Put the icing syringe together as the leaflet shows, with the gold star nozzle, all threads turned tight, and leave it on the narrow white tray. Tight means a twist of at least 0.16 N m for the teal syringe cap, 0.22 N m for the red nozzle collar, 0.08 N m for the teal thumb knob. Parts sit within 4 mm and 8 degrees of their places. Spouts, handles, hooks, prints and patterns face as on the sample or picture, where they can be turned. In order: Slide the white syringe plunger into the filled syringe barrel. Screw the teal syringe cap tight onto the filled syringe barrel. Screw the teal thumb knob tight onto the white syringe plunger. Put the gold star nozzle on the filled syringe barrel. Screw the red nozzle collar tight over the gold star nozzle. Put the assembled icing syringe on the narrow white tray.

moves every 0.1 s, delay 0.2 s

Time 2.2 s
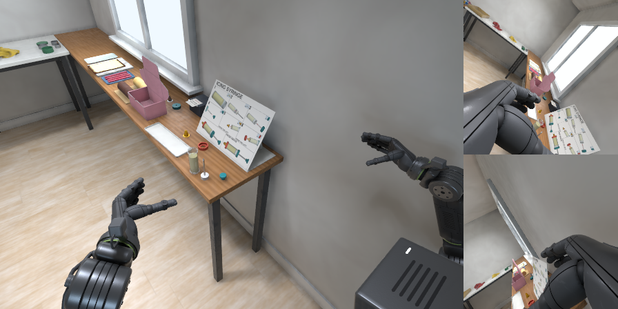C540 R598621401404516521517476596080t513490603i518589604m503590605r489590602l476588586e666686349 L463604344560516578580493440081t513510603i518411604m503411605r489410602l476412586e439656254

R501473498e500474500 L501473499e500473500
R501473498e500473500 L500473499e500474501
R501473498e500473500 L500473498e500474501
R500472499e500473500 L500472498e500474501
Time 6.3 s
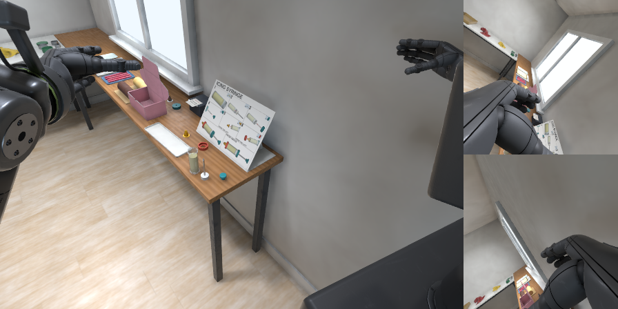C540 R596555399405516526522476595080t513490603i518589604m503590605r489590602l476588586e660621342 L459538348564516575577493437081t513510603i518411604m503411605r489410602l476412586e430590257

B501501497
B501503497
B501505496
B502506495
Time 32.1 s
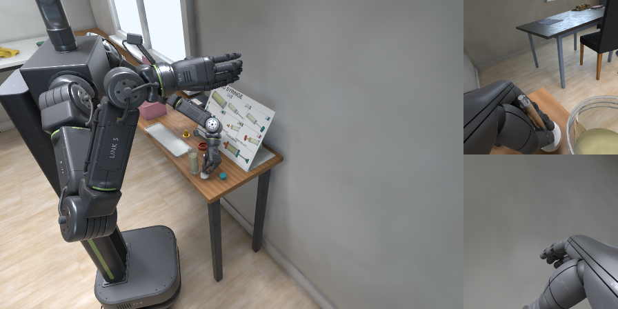C540 R495556395543515589589479460080t513494605i518587605m503588605r490588602l476587586e425621341 L472706468457587477453500588000t512472604i519462604m505456604r492466548l482466543e420645532

R531558532506499508500 L502441497499499500500e508480520
R521568535504498507500 L502438497496497500500e506481520
R510573536502497506500 L501440497490494500500
R501575537501496505500 L500445499482489500500
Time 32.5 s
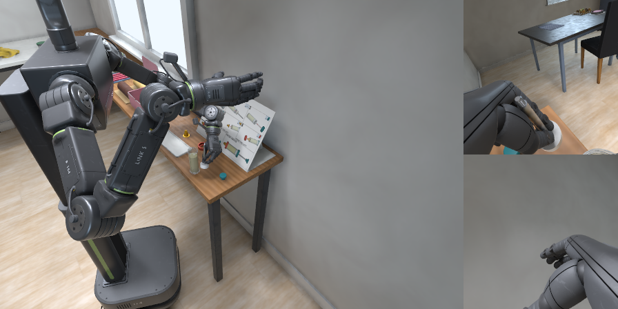C540 R507570403541511591591490460080t513492604i518587605m503588605r490588602l476587586e427624344 L473689467458588477453501588000t512472604i518462604m506456604r491465547l482465543e422640539

R495575537500496504500 L501448503475483500500
R490575537499496503500 L502448509470478500500
R486574537499495503500 L504447517468473499500
R483573537499494502500 L504447525467470499500
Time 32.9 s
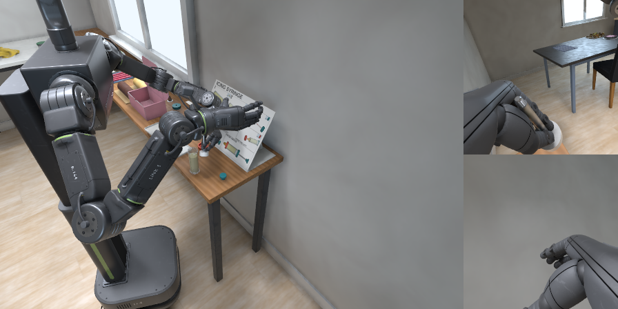C540 R509595414536512592593496464080t513492604i518587605m503588605r490588602l476587586e422638351 L474671466462581456442517580000t512472604i518462604m506456604r491465547l482464542e419638546

R480573536499494502500e467524516 L504448534468468500500t503484494i500502499r500499500e449513525
R477572536499494502500 L504450541469467500500e447510524
R475572535499493502500 L502453547472466500500
R472571535500492502500 L500457550475466499500
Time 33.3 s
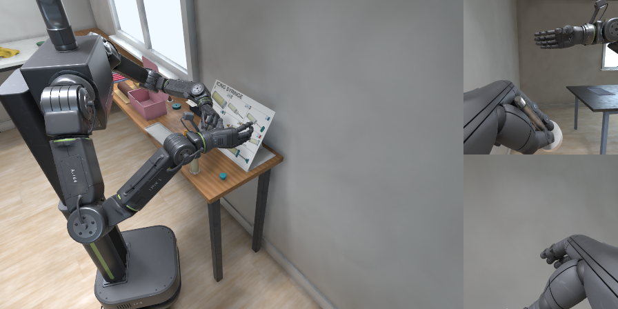C540 R504619426531513594595498470080t513492604i518587605m503588605r490588602l476587586e411649358 L477653472483560422421540547000t512472604i519462604m506456604r491464547l482464542e404643554

R470570535500492501500 L498462549479468499500m499507496
R468569535500492501500 L496468545483472499500
R466568535500492501500 L496476537487478499500
R464568535500491501500 L496483527490484499500
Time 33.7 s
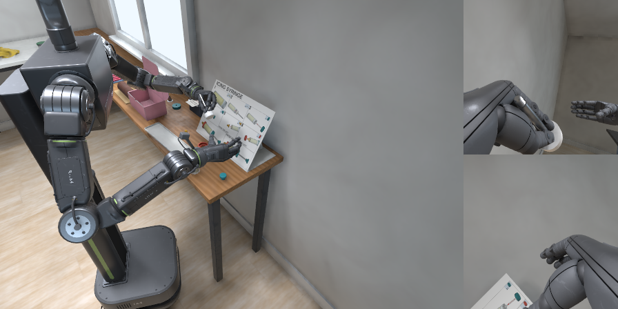C540 R495642438523514596597499477080t513492604i518587605m503588605r490588602l476587586e401653362 L478639487515537408412548505000t512472604i519462604m506456604r491464547l482464542e388643562

R462567534501491501500 L497490517494489499500
R459565533501490500500 L498494509
R456563532502490500500 Lt504483494i500501500
R454561532502489500500
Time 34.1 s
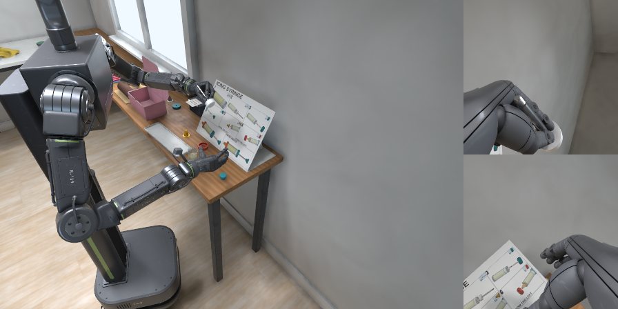C540 R483664450513513598599500487080t513492604i518587605m503588605r489588602l476587586e398654362 L477633496532527409414548484000t512472604i519462604m506456604r491464547l482464542e379641566

R455557530502489500500 L499500500499500500500
R458551527502490500500
R465541523502492500500
R473531517501494500500 L499499499
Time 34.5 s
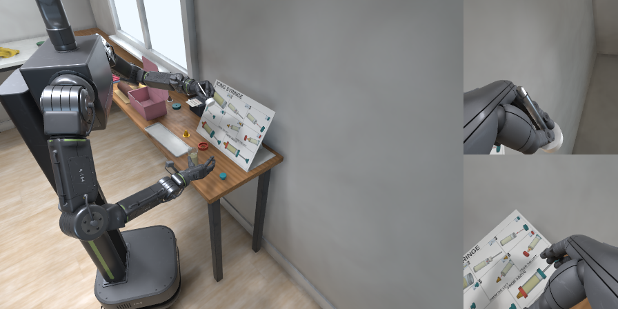C540 R469683460502510599600500498080t513492604i518587605m503588605r489588602l476587586e403653361 L478633497533526409414548483000t513471604i520460605m506456604r491464547l482464542e378640566

R483520511500496501500
hold
hold
R498501500500499500500
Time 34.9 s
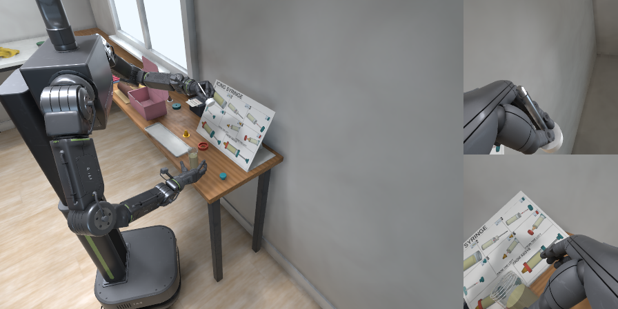C540 R461693465496509600600500504080t513492604i518587605m503588605r489588602l476587586e406655366 L478633497533526409414548482000t513470604i520460605m506456604r491464547l482464542e378641566

hold
hold
hold
hold
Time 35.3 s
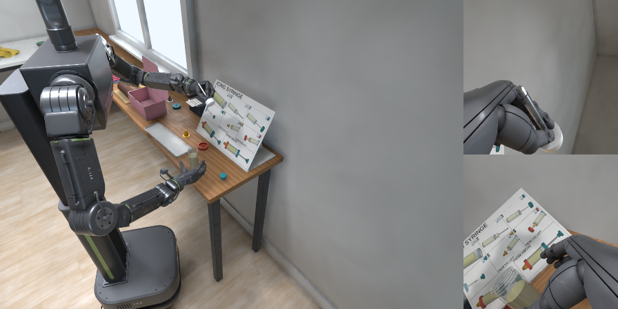C540 R460694466495509599600500505080t513492604i518587605m503588605r489588602l476587586e407655366 L478633496533526409414548482000t513470604i520460605m506456604r491464547l482464542e378641566

hold
R499499499
R499498499 L499500498
hold
Lt502485494m499508496
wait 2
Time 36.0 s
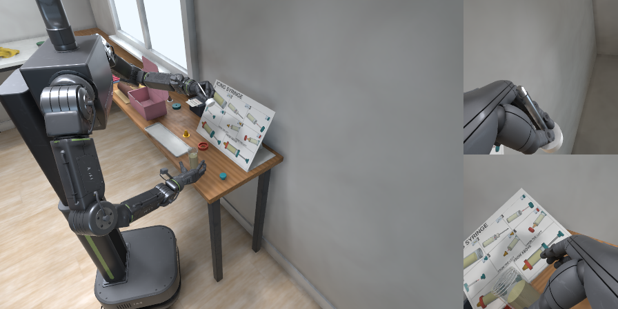C540 R460694466495509599600500505080t513492604i518587605m503588605r489588602l476587586e407655366 L478633496533526409414548482000t513471604i520460605m506456604r491464547l482464542e378641566

R499503507t500503501i500497501r500496500l500497502
R499505514t500510502i500496501m500498500
R498508524t500503500i500499500r500499500l501500500 L499499500
R498508530t500504501i500499500r500499500l500499500
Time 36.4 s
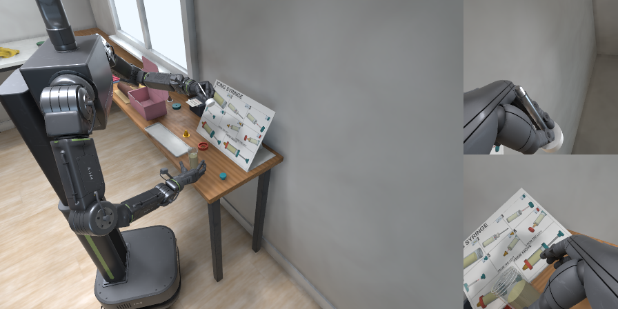C540 R460694466495509599600500505080t513492604i518587605m503588605r490587602l476586587e407655366 L478633496533526409414548482000t513470604i520460605m506456604r491464547l482464542e378641566

R498508532t500513501i500494501m500495500
R498506531t500501500i500499500m500499500
R497504530t500506500i500496501m500498500
R498502529t500490498i500503499l501499501
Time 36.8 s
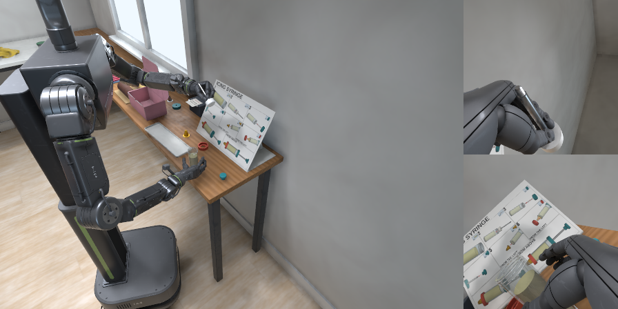C540 R460697476495508600600500505066t513504606i518581606m503584605r490584602l476583588e407659374 L478633496533526409414548482000t513470604i520460605m506456604r491464547l482464542e378641566

R498501527
R498501523 Li499502499m498509495
R498501515l500501500
Rt500499500
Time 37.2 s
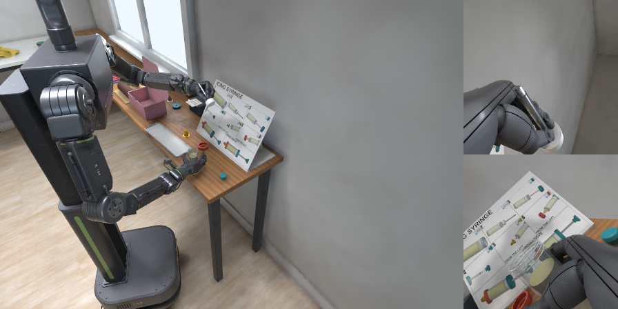C540 R459698485495508600600500505074t513497605i518583606m503583605r490584602l477583588e407663382 L478633496533526409414548482000t513470604i520460605m506456604r491464547l482464542e378641566

Lt501484494m501505497
Rt500504500i500497500m500497500r500497500l500497501
Rt500505500i500495500m500495500r500495500l500495502
Rt500505500i500495500m500495500r500495500l500495502
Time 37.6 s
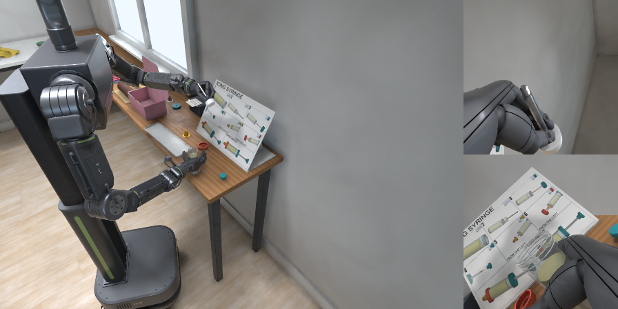C540 R459698488495509599600500505075t512495604i518583605m503583605r490584602l477583589e406664385 L478633496533526409414548482000t514471604i519460605m504457604r491464547l482464542e378641566

Rt500505500i500495500m500495500r500495500l499501500 Lt500484494m499507496
Rt500505500i500495500m500495500r500495500
Rt500505500i500495500m500495500r500495500
Rt500505500i500495500m500495500r500495500
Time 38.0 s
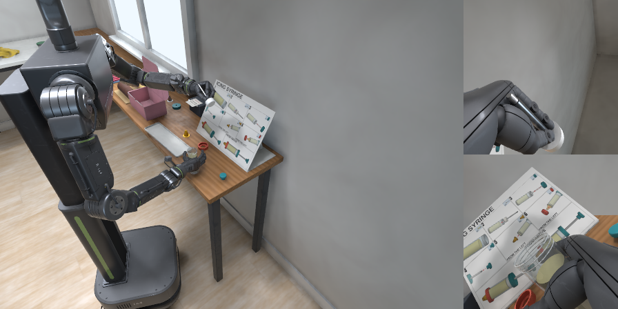C540 R459698488495509599600500505064t513501605i518577605m503578605r490578602l478576591e406664385 L478633496533526409414548482000t513471604i519461605m505456604r491464547l482464542e378641566

Rt500505500i500495500m500495500r500495500 Lm501506497
Rt500505500i500495500m500495500r500495500
Rt500504500i500495500m500495500r500495500
Rt500504500i500495500m500495500r500495500
